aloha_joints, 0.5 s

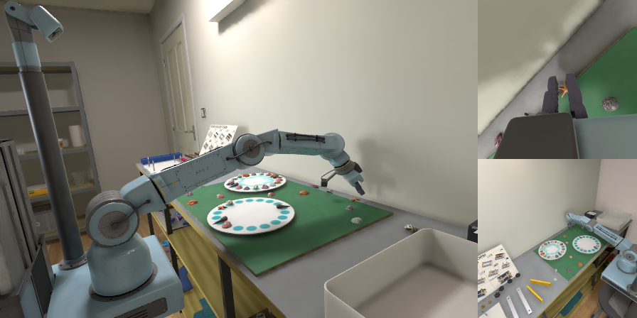R joints -1 70 -21 33 -11 60 14, 856 -110 886, 42 -28 -86, -56 -83 0, 13. Torso joints 466. Camera 58 -699 1221, 46 86 -20, 87 -49 -9
[-0.015, 1.229, -0.370, 0.574, -0.189, 1.051, 0.245, 0.18, 0.466]

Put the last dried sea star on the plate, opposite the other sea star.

[-0.017, 1.233, -0.359, 0.626, -0.175, 1.003, 0.258, 0.18, 0.466]
